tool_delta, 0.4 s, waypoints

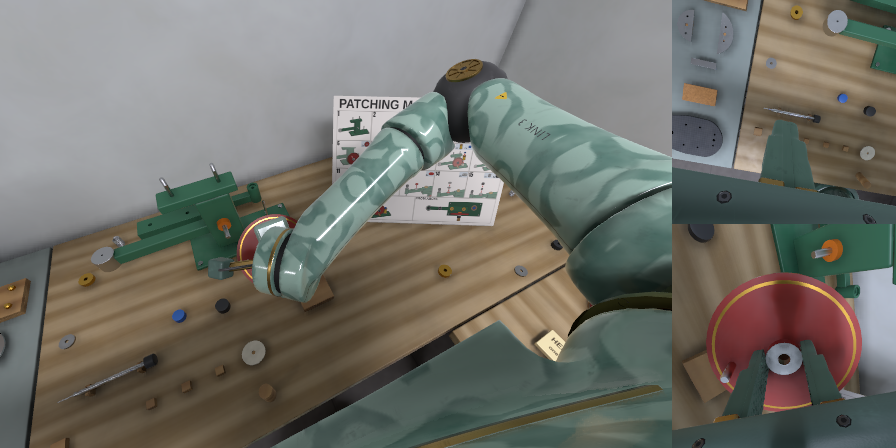R -108 450 285, -28 78 56, -35 -63 70, 32. L -467 282 113, -8 98 18, 90 -1 44, 0. Base. Head -26 52. Camera 603, 0 79 61, 100 0 0

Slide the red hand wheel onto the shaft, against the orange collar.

R535520513463500500468 L500500500 B500500500
